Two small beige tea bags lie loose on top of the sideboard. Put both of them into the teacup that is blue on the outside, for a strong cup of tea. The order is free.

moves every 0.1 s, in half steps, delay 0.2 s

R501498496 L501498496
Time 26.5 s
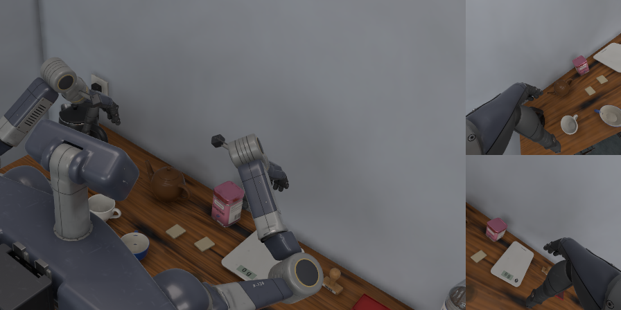C537 R547766559500600500561500579096t515488623i521606624m504606625r487607622l472604602e562752476 L439756603500600500439500421096t515512623i521394624m504394625r487393622l472396602e371755554

hold
Li501500500r500511501l500502501
Li502500500m501500500r500542494l502524507
Li502500500m502500500r502564467l506554496
Lr503552448l507562468
Lr502524453l504538454
Ll502512463
Ll500499483
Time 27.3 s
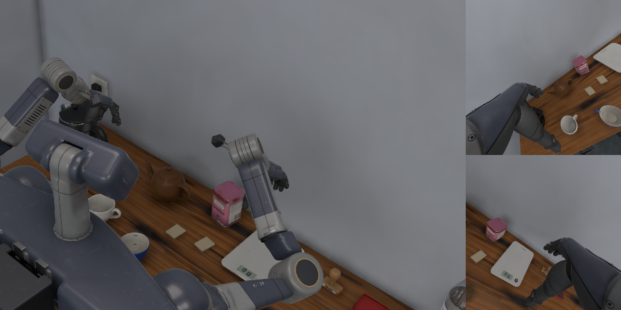C537 R547766559500600500561500579096t515488623i521606624m504606625r487607622l472604602e562752476 L439756603500600500439500421096t515512623i523394624m506394625r489457592l477449598e371755554

Lt500499500i501502501m500501500r500500497l501500495
L509508498t500491501i501512501m500509500l500500498
L525524498t500489501i500514501m500512500
L543544501500502500500t500485501i500512500m500512500
L559562503t500488500i500510499m500512500
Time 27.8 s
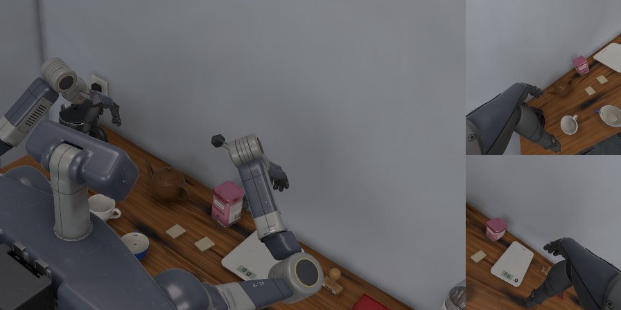C537 R547766559500600500561500579096t515488623i521606624m504606625r487607622l472604602e562752476 L440757603500600500439500421096t515510624i524398625m506396625r490460566l479461560e371755554

L567570505500502502500t500487500i500511500m500512500
L571572504500502502500t500487500i500512500m500512500e535528515
L571574504500502502500t500487500i500513500m500512500e534528513
L569574503t500489500i500512500m500512500e540530512
L570574501500502500500t500491500i500505500m500512500e545534511
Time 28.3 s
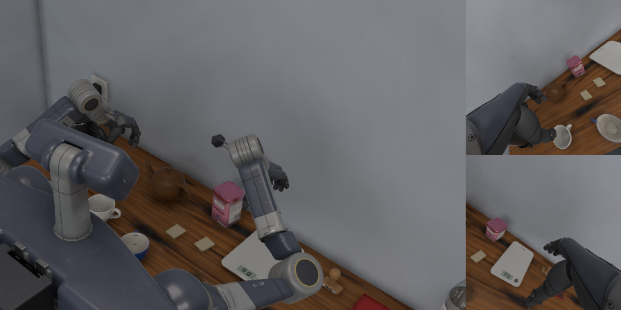C537 R547766559500600500561500579096t515488623i521606624m504606625r487607622l472604602e562752476 L455774605499600499437498422057t515489624i524419625m506416625r490460566l478461560e379763557

L571574504500502500500t500497500i500505500m500505500e546530512
L571576504500502500500t500498500m500504500e547528510
L567576503500502500500t500501500i500501500m500501500e547526508
L565578502500502500500t501490498i499504499m500506498r500499499l501500498e548526506
L561580503500502500500t500497500i500501500m501501500r500499500l501500499
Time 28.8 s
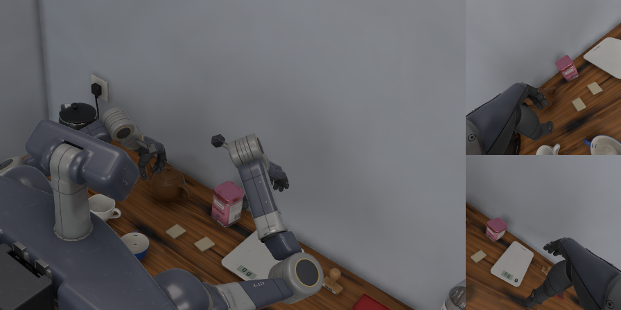C537 R547766559500600500561500579096t515488623i521606624m504606625r487607622l472604602e562752476 L475795607498600498436497423033t515478624i524431625m506430625r490460566l478461560e391771561

L557584504500502500500t500490498i500505499m500505499r500500499l501500499
L551588503500502500500t499502501i500499501m500499501r500500501l500500501
L543590501500502500500m500498501
L533588500500502500500m500497501e533522492
L521574499
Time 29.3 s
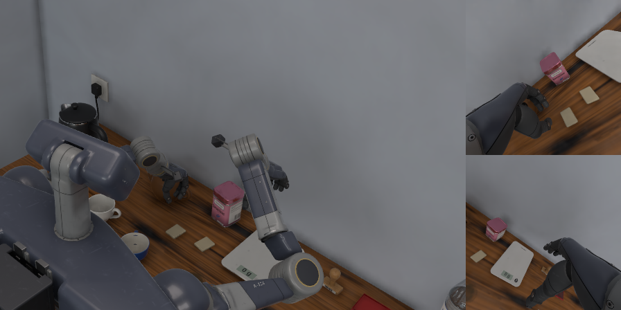C537 R547766559500600500561500579096t515488623i521606624m504606625r487607622l472604602e562752476 L492819608497600496434495425021t515470623i524434625m506435625r490460565l479461559e404779561

R499500498 L508554500
L502532499500500500500
L499512498
L499500498
hold
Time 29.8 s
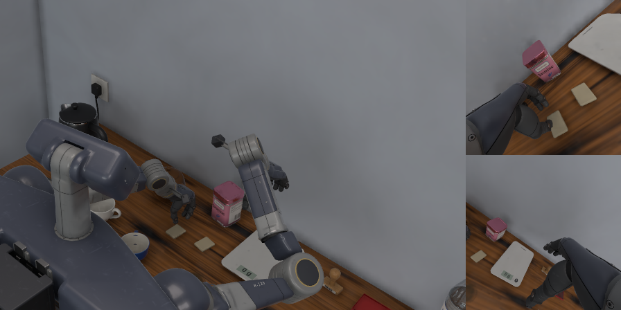C537 R547766559500600500561500579096t515488623i521606624m504606625r487607622l472604602e562752476 L497837609497600496433495426027t515474625i523432626m506432626r490460566l478461560e409785558

hold
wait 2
L499496496
hold
hold
L500500498
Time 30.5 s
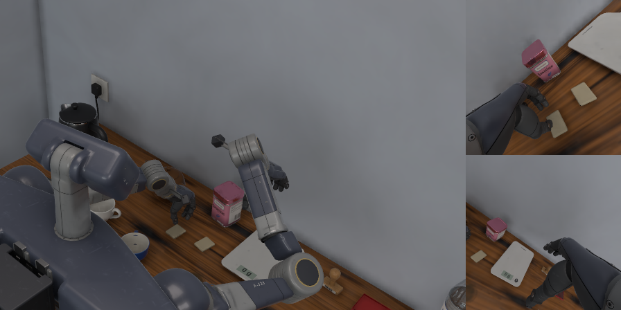C537 R547766559500600500561500579096t515488623i521606624m504606625r487607622l472604602e562752476 L497837608497600496433495426027t515474625i523432626m506432626r490460566l478461560e409785558

L500518498
L500536498
L500540498502502500500
L499534498
L498526500500500500500
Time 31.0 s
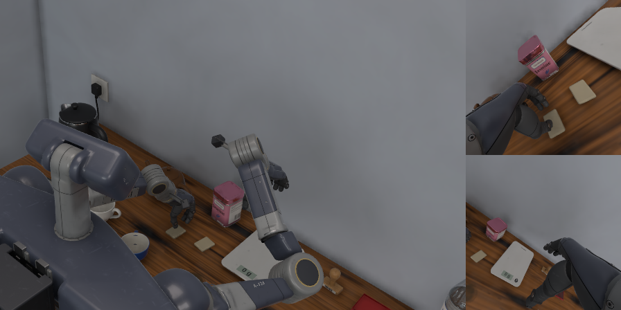C537 R547766559500600500561500579096t515488623i521606624m504606625r487607622l472604602e562752476 L497842608496600496433495426027t515474625i523432626m506432626r490460566l478461560e410786557

L499518498t500495500i500506500m500505500
L499512498t500494500m500506500
L499510498t500494500i500507500m500506500
Lt501494499i500508499m500506499
Lt501493499i500508499m500506499
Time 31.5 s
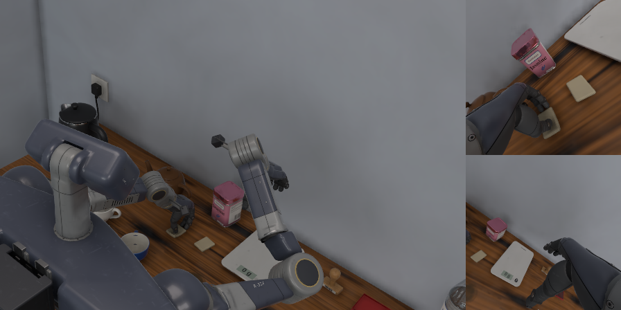C537 R547766559500600500561500579096t515488623i521606624m504606625r487607622l472604602e562752476 L497847609497600497433495426021t514472625i523436626m506436626r490460566l478461560e411788555

Lt501496499i500507499
L497510495t500499500i500506500m500505500
Li500506500
Li500506500m500505500
Li500508499m500505500
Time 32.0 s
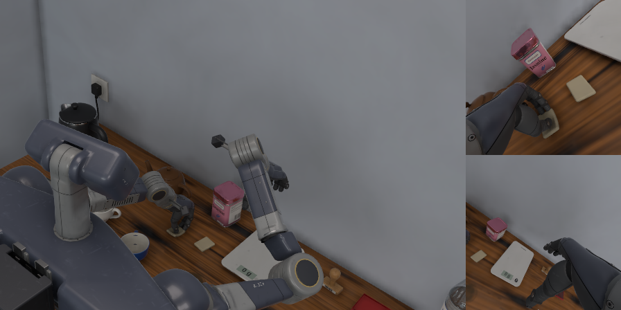C537 R547766559500600500561500579096t515488623i521606624m504606625r487607622l472604602e562752476 L497847609497600497433495426013t514471625i524444626m506443625r490460566l478461560e411788555

Li500508498m500506499
Lm500506499
Lm500506499
Lt501494499i499502499m500501499
Lt502489498i498504499m500502499r500500499l500500499
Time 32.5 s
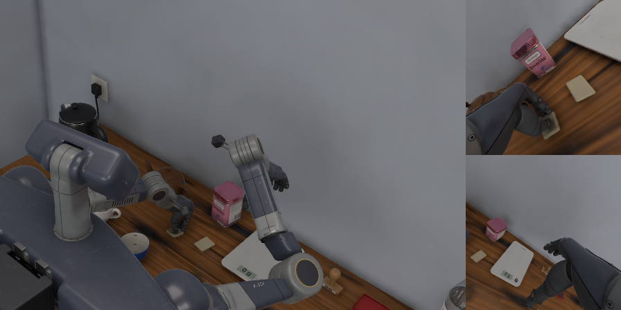C537 R547766559500600500561500579096t515488623i521606624m504606625r487607622l472604602e562752476 L497847609497600496433495426006t514472625i525452625m506449626r490460566l478461560e411788555

L497506497t502485497i498505498m499504498r500500497l501500497
L497494497t502484496i497506497m499506497e499494506
L499476498r500500497l501499497e494488509
L497450497t502486496r500500497l501499497e489484510
L494424492502500499500e482480512
